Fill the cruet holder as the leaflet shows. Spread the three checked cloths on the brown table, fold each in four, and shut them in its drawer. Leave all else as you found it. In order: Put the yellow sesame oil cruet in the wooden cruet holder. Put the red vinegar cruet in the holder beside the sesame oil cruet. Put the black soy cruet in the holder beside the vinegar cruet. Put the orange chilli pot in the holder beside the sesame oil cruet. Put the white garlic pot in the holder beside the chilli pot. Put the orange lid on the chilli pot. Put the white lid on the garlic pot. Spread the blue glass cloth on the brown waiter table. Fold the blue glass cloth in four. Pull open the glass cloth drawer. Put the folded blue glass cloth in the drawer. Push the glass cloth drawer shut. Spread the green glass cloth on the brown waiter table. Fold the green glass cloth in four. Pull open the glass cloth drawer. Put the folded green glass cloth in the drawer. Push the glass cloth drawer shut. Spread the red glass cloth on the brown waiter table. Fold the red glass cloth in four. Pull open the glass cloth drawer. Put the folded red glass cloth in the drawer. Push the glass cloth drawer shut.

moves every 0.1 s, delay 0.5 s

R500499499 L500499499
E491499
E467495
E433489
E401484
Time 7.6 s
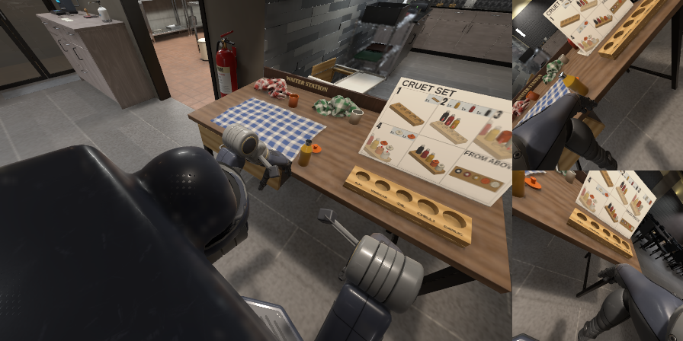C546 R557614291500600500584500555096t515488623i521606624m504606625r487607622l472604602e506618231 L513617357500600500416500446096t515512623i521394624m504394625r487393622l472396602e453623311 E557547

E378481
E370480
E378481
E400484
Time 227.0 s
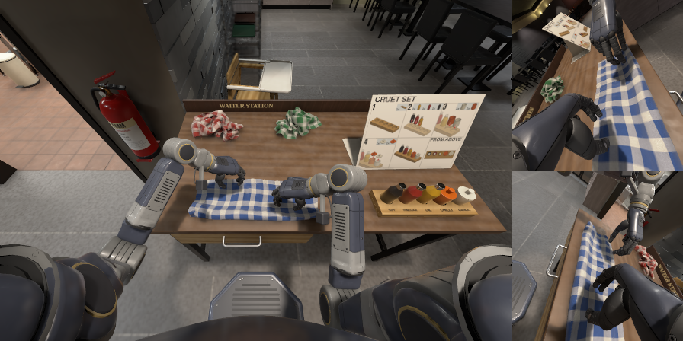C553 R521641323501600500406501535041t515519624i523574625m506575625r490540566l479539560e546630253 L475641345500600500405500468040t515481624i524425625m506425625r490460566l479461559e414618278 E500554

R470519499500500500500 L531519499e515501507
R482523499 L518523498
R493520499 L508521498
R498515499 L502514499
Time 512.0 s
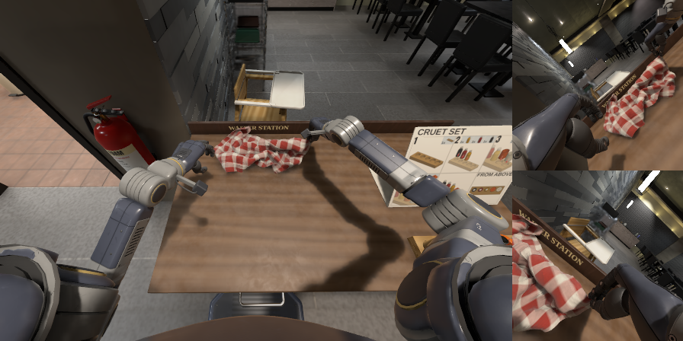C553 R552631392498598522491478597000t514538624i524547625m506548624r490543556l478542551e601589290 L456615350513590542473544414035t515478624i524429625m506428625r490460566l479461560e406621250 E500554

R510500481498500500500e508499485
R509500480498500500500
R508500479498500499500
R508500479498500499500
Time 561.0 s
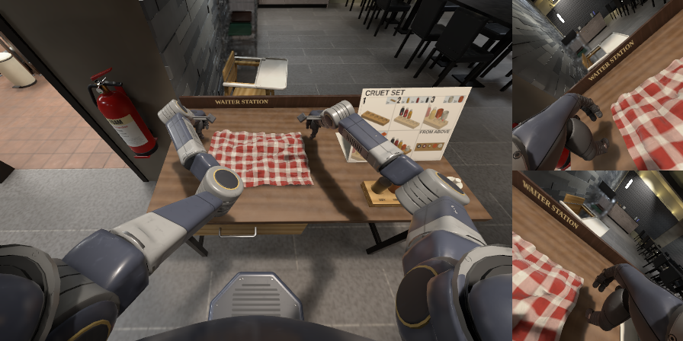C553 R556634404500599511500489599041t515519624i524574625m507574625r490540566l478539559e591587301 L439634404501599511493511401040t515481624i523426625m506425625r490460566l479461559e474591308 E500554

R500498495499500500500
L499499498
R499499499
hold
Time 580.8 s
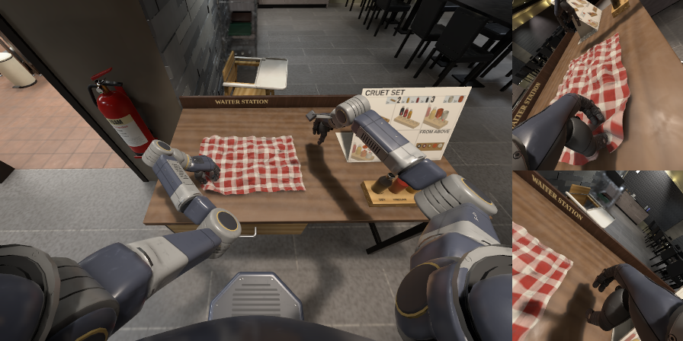C553 R560630392500600500500500600041t515519624i524574625m507574625r490540566l478539559e597585297 L449654358500600500413500451024t515473624i524433625m506434625r490459562l478460556e472611291 E500554

R499499499 L488490518500482500500l500500501
L488490518501482500500
L487490518501482500500
L487490518500482500500
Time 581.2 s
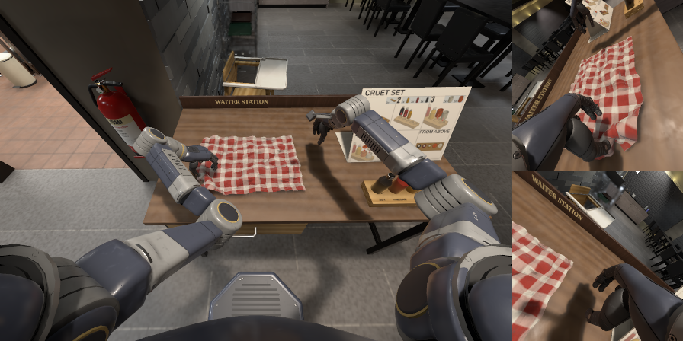C553 R560630392500600500500500600041t515519624i524574625m507574625r490540566l478539559e597585297 L446643362500600500419500442048t515485624i524422625m506421625r490459564l478461558e473607295 E500554

L488490518500482500500e502488509
L489490518501482501500e503488508
L488490518501483501500
L488490518500483500500
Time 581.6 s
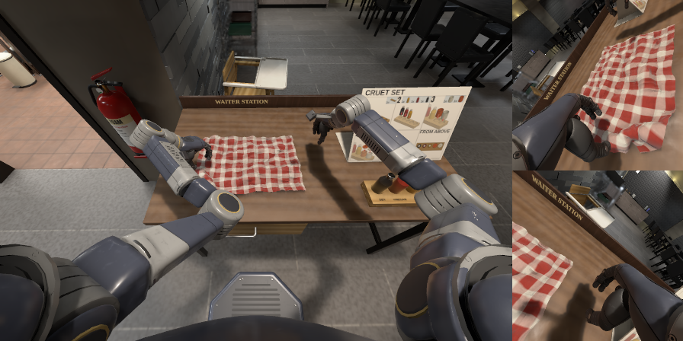C553 R560629392500600500500500600041t515519624i524574625m507574625r490540566l478539559e597585297 L442639369500600499435499424050t515486624i524421625m506421625r490459566l479461559e474603299 E500554

L489491516500484500500
L491493512500487501500
L494495508501491500500
L496496505501494500500
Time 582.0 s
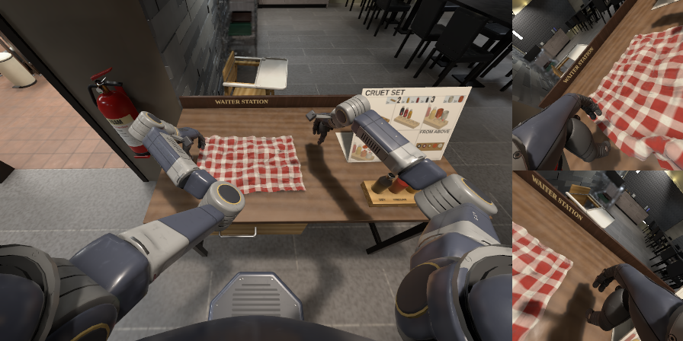C553 R560630392500600500500500600041t515519624i524574625m507574625r490540566l478539559e597585297 L436635379500600499462500408050t515486624i524421625m506421625r490459566l478461559e475598302 E500554

hold
L499499500
hold
hold
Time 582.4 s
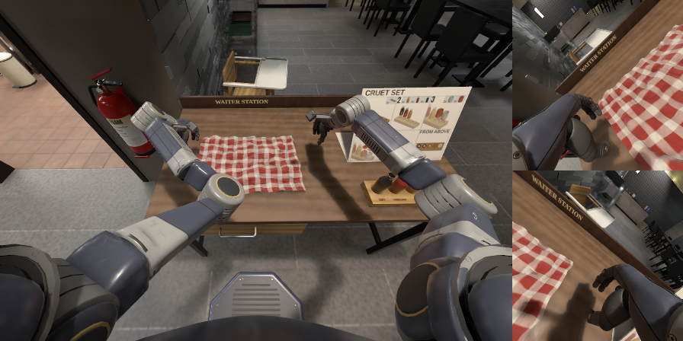C553 R560630392500600500500500600041t515519624i524574625m507574625r490540566l478539559e597585297 L432631386500600499484499401050t515486624i524421625m506421625r490459566l478461559e475595305 E500554

R494500497500498500500t500504500i500496500m500496500 L500500496500502500500t500496500i500504500m500504500
R487500495500495500500t500507500i500492500m500493500 L501501493500504500500t500488500i500512500m500512500
R478501493500492500500t500508499i499496499m500497499r500500499 L502502490499507500500t500488500m500512500
R472502492500490500500t500501500i500498500m500498500r499500500e495500505 L502503488499509500500t500489500i500512500m500512500
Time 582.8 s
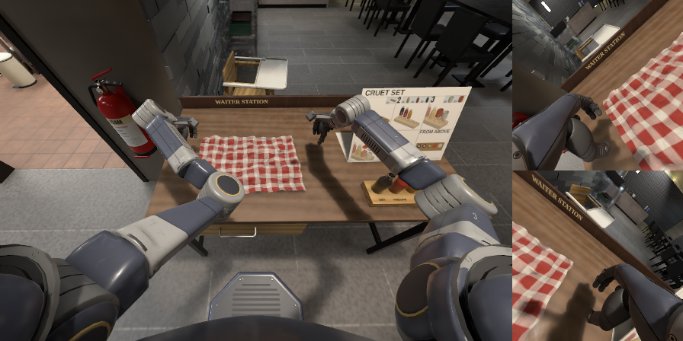C553 R560630392500600500500500600041t515519624i524574625m507574625r490540566l478539559e597585297 L431630388500600500490500401050t515486624i524421625m506421625r490459566l478461559e475594306 E500554

R466502490500488500500t500502500i500496500m500496500r499500500e494500506 L502503486499510501500t500492500i500505500m500505500
R463502489500487500500i500497501r500500501e493502506 L504504484499512501500t500498500i500504500m500504500
R462503488500487500500t500503500i500497500m500496500e491503507 L504504484499513501500t500497500e499503499
R462502489500487501500t500503500e490502507 L503504484499512500500t500498499i499502499m500503499
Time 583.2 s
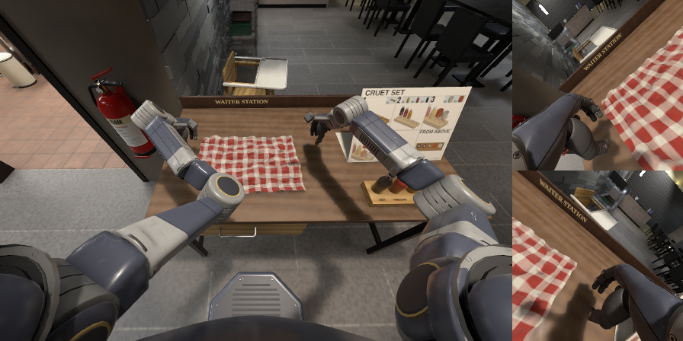C553 R556630391500600500495500600030t515524624i524569625m507569625r490540566l478539559e597586297 L431631386500600500485500401035t515479624i524429625m506429625r490459566l478461559e474595305 E500554

R461502489500486501500t500509498i499494498m499496498r500500499l501500499e489502508 L504503484499512500500t501488496i499506498m500506497r500500498l501500498
R462503488500486500500t500501500i500499500m499500500l501500500e488502509 L504504483498512500500t500498500i500501500m500501500r500501500l501500500
R462503488501487500500t500505499i500497499m500497499e487501510 L504504483498512501500t500493498i500503499m500503499r500500499l500500499
R462502489501487500500t501513496i499494498m500493498r500500497l500500498 L503504484499512501500t501488496i499506498m499506498r500500497l500500497
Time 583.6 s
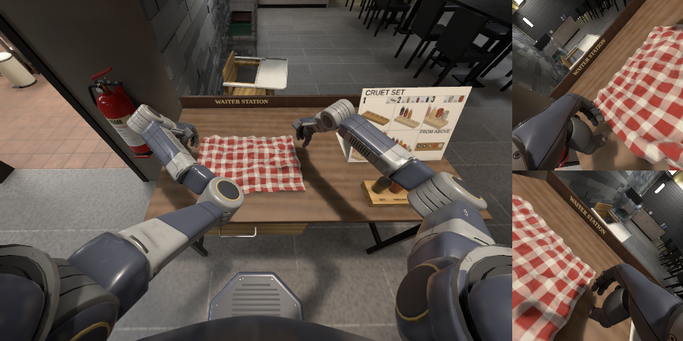C553 R541631387501600500477501597024t515527624i524566626m507565625r490540566l478539559e595586299 L433632380498600498469498405018t515471624i524437625m506437625r490459566l478461559e474597304 E500554

R462503489500486500500t500500501i500500501m501500500r500500501l500499500 L504504484499513500500t499504502i500497501m500497501r500500501l500500501
R462504489500486500500t499493503i501504502m500504502r500500501 L504503484499513500500
R463506490500488501500t499490503l500500502 L503504484498512500500i501495502r500500502l500500502
R464508490500489501500e481501510 L504504484498512500500r500500501l500500501
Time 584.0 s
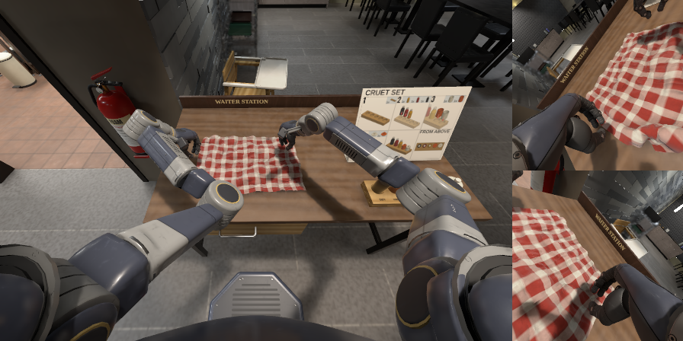C553 R524633383500600500457500590016t515532623i523562625m506563624r490540566l479539559e591587302 L435634373497600497452496412008t516464623i523441624m506441624r490460565l479461559e474599303 E500554

R464511491500491500500i500501500m500501500e479500510 L504504483499512501500
R465513492500492500500e477502509 L504504483499512501500
R465515491500492500500e476505508 L504503484499513500500
R466515492500493500500e476505507 L504503484499512500500
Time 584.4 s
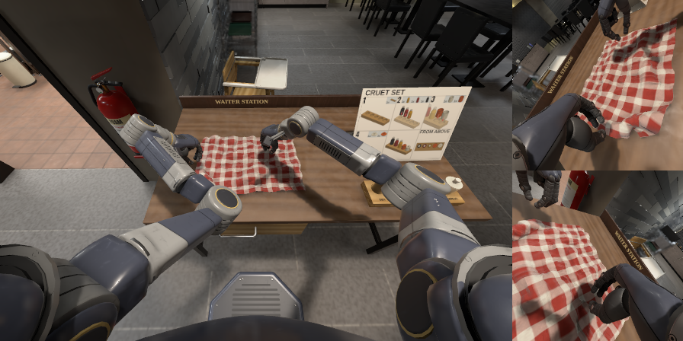C553 R509634379501600500441500581013t515534624i523562625m506562624r490540566l479539559e584587307 L436636367495600496438494422009t515464624i523440625m506440625r490460565l479461559e473602301 E500554

R470514493501494500500e477503506 L504503486499510501500
R475511494501495501500 L503503488499509501500
R483508495500496501500 L502502491499507500500
R489505497500497500500 L502500494499504500500
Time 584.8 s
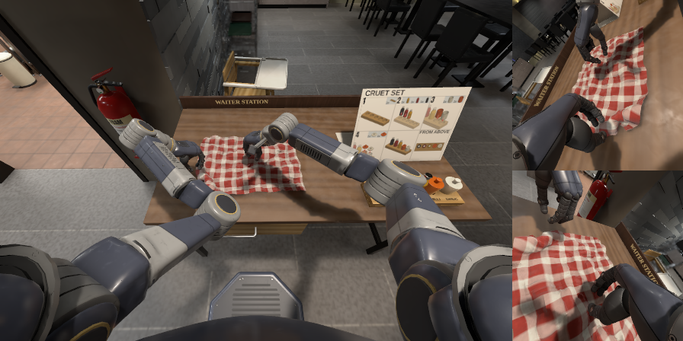C553 R492640375500600500429500570020t515529625i524564626m506564625r490540566l479539560e575588311 L438638359493600495423492437014t515468625i524438625m506438625r490460566l478461560e472605299 E500554

L501500497
R499499499
hold
hold
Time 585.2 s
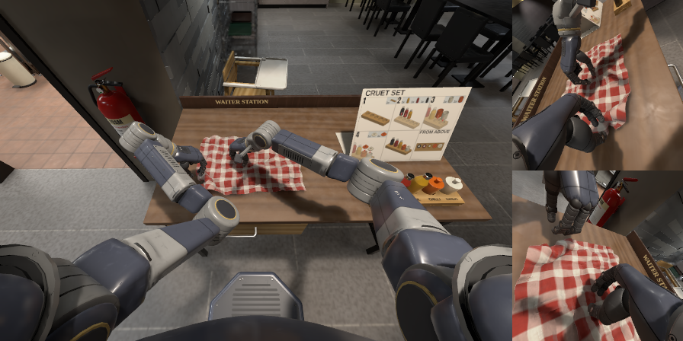C553 R480646373500600500423500564020t515529625i524564626m506564625r490540566l479539560e566590313 L439639354491600495415490448014t515468625i524438625m506438625r490460566l478461560e471607296 E500554

hold
hold
L501499499
R501500498
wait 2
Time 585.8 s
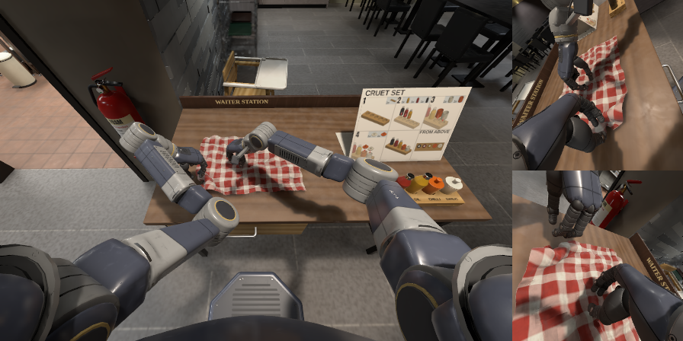C553 R477647373500600500422500562020t515529625i524564626m506564625r490540566l479539560e563590314 L440640353491599495413490452014t515468625i524438625m506438625r490460566l478461560e471608296 E500554

R500499499
hold
L500500499501500499500t500494500i500505500m500505500
R500500499 L500500499501500498500
R500501499 L500501499502500497500t500494500i500506500m500505500
R500502499 L501502499503500495500t500494500i500506500m500505500
R501502499 L500503498504500494500t500495500i500506500m500505500
R501503499 L500503498504500493500m500505500
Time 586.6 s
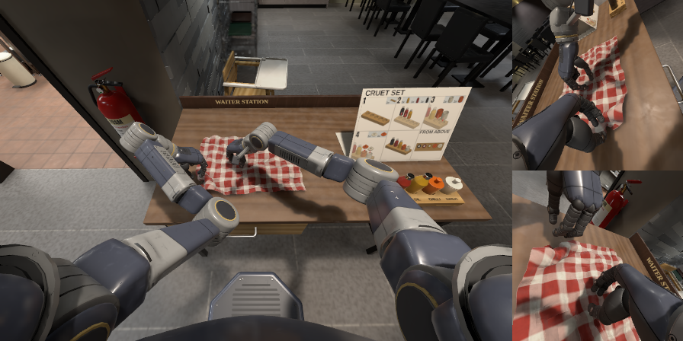C553 R477647373500600500422500562020t515529625i524564626m506564625r490540566l479539560e563590314 L440640353491599495413490452014t515467625i524439626m506438625r490460566l478461560e471608296 E500554

R500503499 L500503498504500492500t501491497i499504498m500503498r500500499l501500499
R500503499 L501503498504500492500t502482493i498508496m499507496r500500497l501500497
R500503499 L500504498505500492500t502480491i497509496m499508495e499498503
R500503499 L500504498505500492500t501489496i498506498m499505498r500500497l501500497
